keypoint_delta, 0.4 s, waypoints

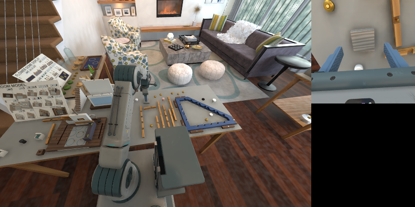R -85 669 673, 0 100 0, 3 0 -100, 82. Base. Head -97 49. Camera 740, 0 75 66, 100 0 0

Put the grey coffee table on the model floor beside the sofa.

R498554500501500500501500500 B500500500 E500500
